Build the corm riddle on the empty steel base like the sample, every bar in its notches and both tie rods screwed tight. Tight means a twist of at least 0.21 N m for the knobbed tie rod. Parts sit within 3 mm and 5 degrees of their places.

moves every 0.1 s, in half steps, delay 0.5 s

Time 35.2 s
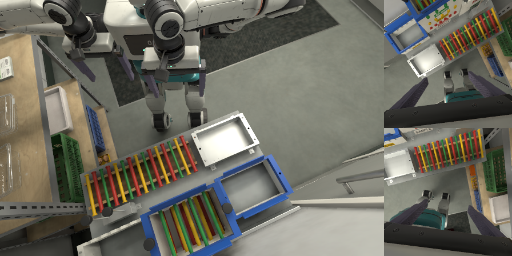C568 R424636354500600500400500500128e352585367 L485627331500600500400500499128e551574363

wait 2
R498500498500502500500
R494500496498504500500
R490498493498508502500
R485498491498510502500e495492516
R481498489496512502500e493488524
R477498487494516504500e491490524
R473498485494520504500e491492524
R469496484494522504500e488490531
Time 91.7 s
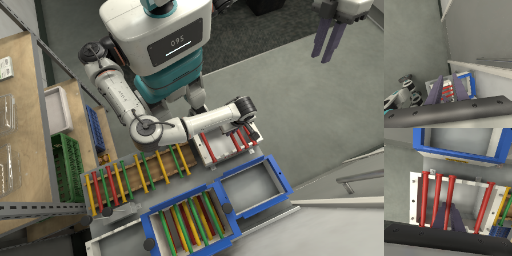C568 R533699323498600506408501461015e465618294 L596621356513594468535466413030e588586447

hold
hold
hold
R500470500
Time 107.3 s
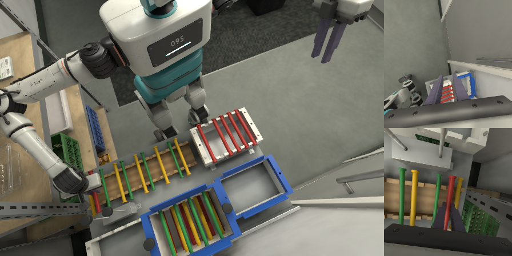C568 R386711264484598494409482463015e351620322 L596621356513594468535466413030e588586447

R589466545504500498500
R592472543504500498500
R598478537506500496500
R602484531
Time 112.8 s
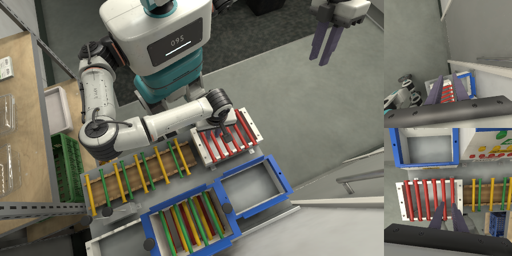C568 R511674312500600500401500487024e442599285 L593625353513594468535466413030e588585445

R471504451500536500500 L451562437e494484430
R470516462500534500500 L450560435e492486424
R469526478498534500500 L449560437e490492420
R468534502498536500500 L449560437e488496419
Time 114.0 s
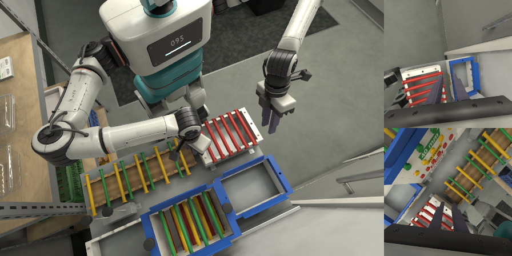C568 R491679301500600500425500566024e419600282 L560667311513594469535466413030e582581397

R449550523502530500500 L465552452
R463540514500522500500 L478538469
R480526505500512500500 L491526486
R494516502500506500500 L500514494
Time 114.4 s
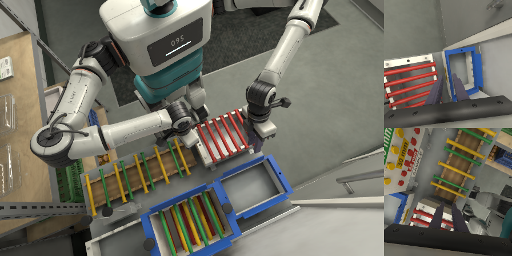C568 R483689310500600500446500584024e416602282 L549681297513594469535466413030e575588378

R500510500 L502508498
R500504500500502502500
hold
R500500500500500500500 L500500500
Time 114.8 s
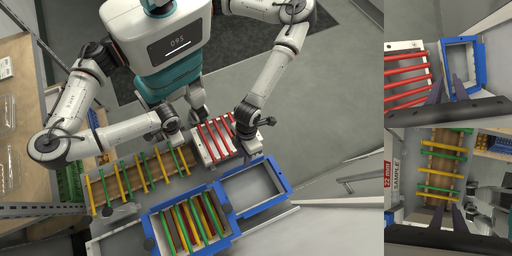C568 R475698313500600500461500592024e410607281 L544690290513594469535466413030e569595370

hold
L500502498
L504516494
L507532490
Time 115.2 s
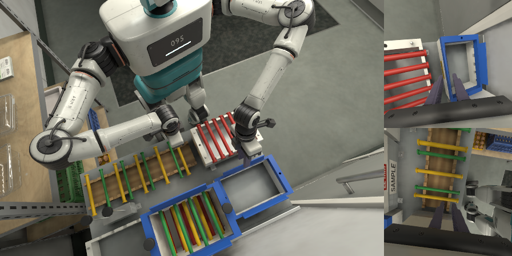C568 R475699313499600500462500593024e411608281 L544692290513594468535466413030e569596370

L507538488500498500500
L505534490
L504524492
L502514494
hold
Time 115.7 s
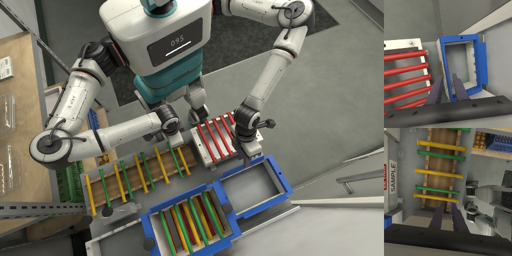C568 R474699313500600500462500593024e411608281 L545694289513594468535466413030e569598368

L500502500
hold
L500500500500500500470
hold
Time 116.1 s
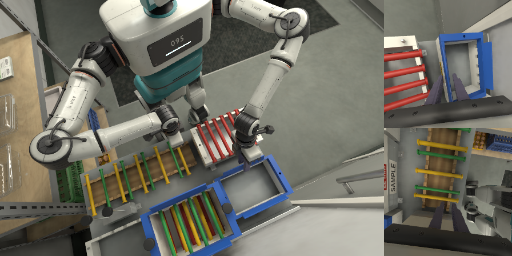C568 R474699313500600500462500593024e411608281 L546701286513594469536466413030e568602366

hold
hold
hold
hold
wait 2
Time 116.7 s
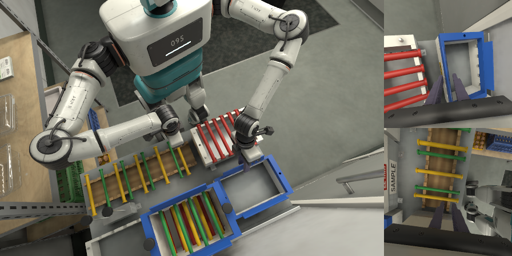C568 R475699313500600500462500593024e411608281 L546701286513594468536466413030e568602366

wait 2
L500484500
L502470500e500478506
L504458502e503468512
L511458511
L534464536
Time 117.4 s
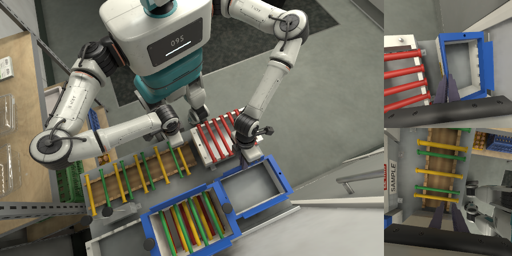C568 R475699313500600500462500593024e411608281 L546701286513594468536466413005e568602366

R502498500 L559472559
R516488493 L578478566
R531476480 L585478562
R552466465 L589472557
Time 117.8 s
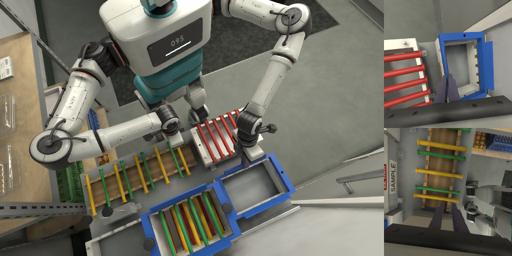C568 R474699313500600500462500593024e411608281 L547694288513594469536467413005e569597369

R572458452e548476501 L587466557
R583460448e558478503 L583460560e543504590
R589468449e566488504 L581454560e537506592
R591482449 L579452560e525500589
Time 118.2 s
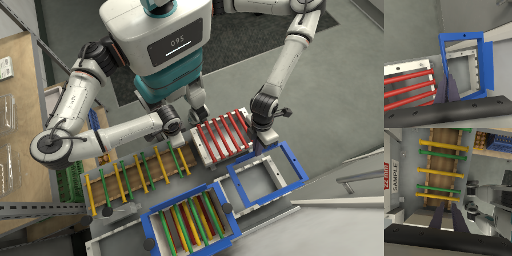C568 R478697311500600500462500593024e413607281 L563689301512594469536466413005e581593385

R593494449 L579456560e517496585
R596508451 L585472560
R596520451 L591488555
R592534453 L595506549e513538559
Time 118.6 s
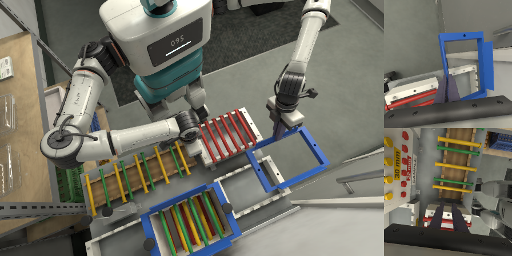C568 R496688300499600500462499593024e425603282 L581680315512594469536467413005e591593405

R588544457 L597518545e511542550
R576554468 L593520545e506532540
R563560481 L582518542e504524530
R540550490 L558514529e501514520
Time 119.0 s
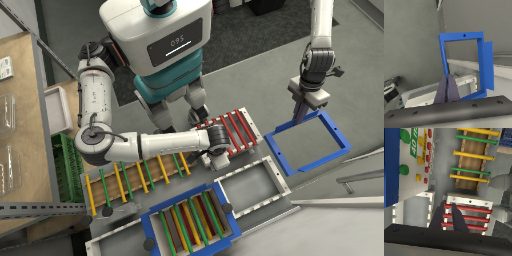C568 R517689289499600501462499593024e444606285 L600674328512594469536467413005e594595422

R518536495 L533512516
R504522496 L512508505
R500512498 L504506502
hold
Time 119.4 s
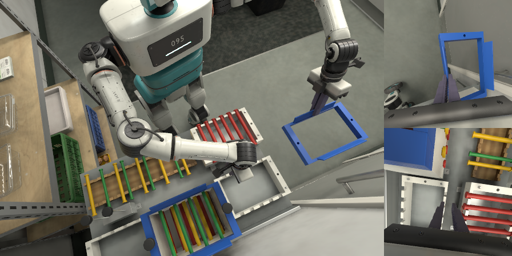C568 R534700282499600501462499593024e462616292 L621679338512594469536467413005e596602431

hold
hold
L498496498496500498500
hold
